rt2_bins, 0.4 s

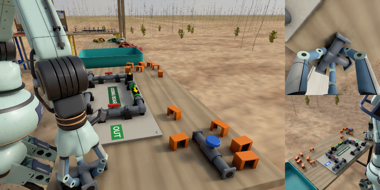R 163 -513 840, 0 0 -100, 8 -100 0, 37, tips 0 -27 147, 23 14 147, -23 13 147. Base. Camera 151 -844 1197, 43 79 -43, 88 -48 -1

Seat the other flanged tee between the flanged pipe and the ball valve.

0 128 128 128 128 128 128 215 128 133 126 121 124 124 135 125 125 128 128 128
